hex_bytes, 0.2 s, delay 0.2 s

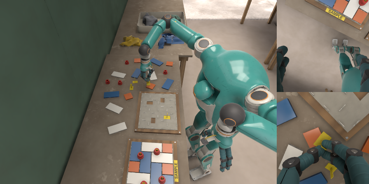R 18 893 988, 7 100 -3, -75 3 -66, 0, tips 0 -5 145, 12 6 147, -12 3 146. L 265 710 347, 0 100 0, -29 0 96, 126, tips 0 75 145, 12 -74 147, -12 -74 147. Base. Camera 995, -4 72 69, 100 5 0

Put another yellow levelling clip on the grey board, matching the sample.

A5382C85F82D809834FF8800800800800800800800800800800800800800800800000800800800800800800800800800800800800
